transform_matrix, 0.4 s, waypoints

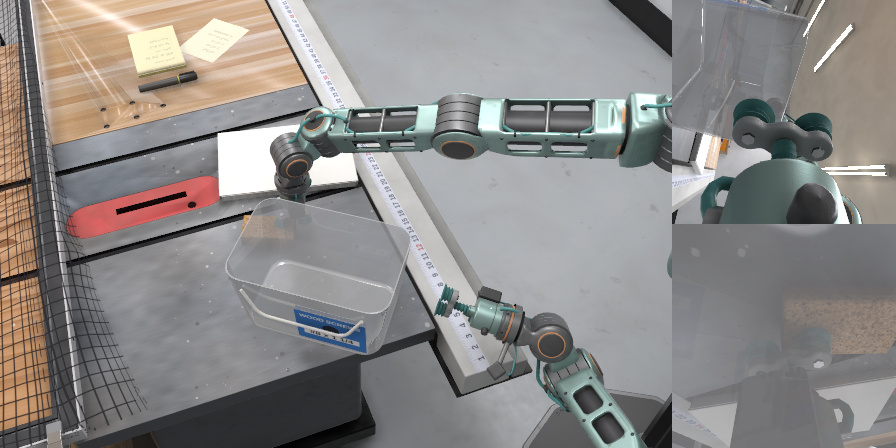R 649 -588 29, 5 -3 -100, 100 -8 5, 0. L 490 -226 149, 78 -61 15, -10 11 99, 40. Camera 854 373 1148, -19 -62 -76, -94 33 -3
right matrix: 0.078 0.996 0.052 0.649 0.997 -0.076 -0.027 -0.588 -0.023 0.054 -0.998 0.029; gripper: 0.000
left matrix: 0.615 -0.102 0.782 0.490 0.788 0.107 -0.606 -0.226 -0.022 0.989 0.147 0.149; gripper: 0.040

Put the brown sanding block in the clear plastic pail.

right matrix: 0.088 0.995 0.039 0.625 0.996 -0.087 -0.030 -0.584 -0.026 0.042 -0.999 0.180
left matrix: 0.615 -0.102 0.782 0.491 0.788 0.107 -0.606 -0.227 -0.022 0.989 0.146 0.148
